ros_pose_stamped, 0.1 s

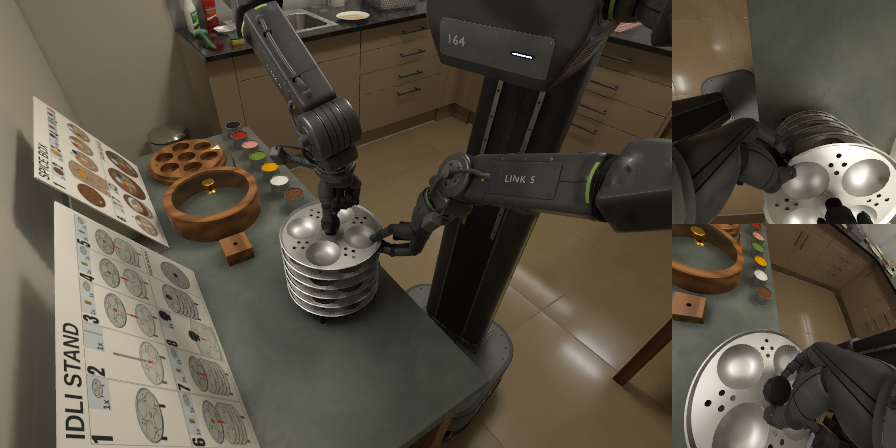R 413 -82 189, 27 18 -95, -78 -53 -33, 26, tips 12 13 104, 13 66 105, 5 37 62, -8 34 56, -18 33 50. L 368 -11 156, 43 -82 -37, 23 -30 93, 0, tips 13 -32 103, 20 -41 103, 5 -43 104, -8 -32 49, -18 -35 43. Base. Camera 746 297 632, -50 -55 -67, -72 69 -2
right_pose: {position: {x: 0.4125, y: -0.0821, z: 0.1894}, orientation: {x: -0.870, y: 0.464, z: -0.077, w: 0.146}}
right_gripper: {position: 0.0261}
right_thumb: {thumb_x: 0.0121, thumb_y: 0.0127, thumb_z: 0.1042}
right_index: {index_x: 0.0126, index_y: 0.0660, index_z: 0.1053}
right_middle: {middle_x: 0.0051, middle_y: 0.0368, middle_z: 0.0620}
right_ring: {ring_x: -0.0082, ring_y: 0.0338, ring_z: 0.0555}
right_little: {little_x: -0.0177, little_y: 0.0329, little_z: 0.0499}
left_pose: {position: {x: 0.3682, y: -0.0108, z: 0.1564}, orientation: {x: 0.797, y: 0.225, z: 0.117, w: 0.549}}
left_gripper: {position: 0.0000}
left_thumb: {thumb_x: 0.0127, thumb_y: -0.0324, thumb_z: 0.1032}
left_index: {index_x: 0.0200, index_y: -0.0415, index_z: 0.1031}
left_middle: {middle_x: 0.0047, middle_y: -0.0428, middle_z: 0.1037}
left_ring: {ring_x: -0.0083, ring_y: -0.0320, ring_z: 0.0489}
left_little: {little_x: -0.0183, little_y: -0.0353, little_z: 0.0430}
base: {forward: 0.0000, left: 0.0000, turn_left: 0.000}

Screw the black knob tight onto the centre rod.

right_pose: {position: {x: 0.4130, y: -0.0831, z: 0.1888}, orientation: {x: -0.873, y: 0.460, z: -0.076, w: 0.146}}
right_gripper: {position: 0.0187}
right_thumb: {thumb_x: 0.0121, thumb_y: 0.0176, thumb_z: 0.1042}
right_index: {index_x: 0.0126, index_y: 0.0611, index_z: 0.1053}
right_middle: {middle_x: 0.0051, middle_y: 0.0366, middle_z: 0.0614}
right_ring: {ring_x: -0.0082, ring_y: 0.0336, ring_z: 0.0546}
right_little: {little_x: -0.0180, little_y: 0.0334, little_z: 0.0494}
left_pose: {position: {x: 0.3681, y: -0.0107, z: 0.1568}, orientation: {x: 0.796, y: 0.224, z: 0.118, w: 0.550}}
left_thumb: {thumb_x: 0.0148, thumb_y: -0.0583, thumb_z: 0.0895}
left_index: {index_x: 0.0170, index_y: -0.0324, index_z: 0.0984}
left_middle: {middle_x: 0.0041, middle_y: -0.0313, middle_z: 0.0969}
left_ring: {ring_x: -0.0085, ring_y: -0.0327, ring_z: 0.0487}
left_little: {little_x: -0.0178, little_y: -0.0345, little_z: 0.0426}
base: {forward: -0.0002, left: -0.0001, turn_left: 0.000}
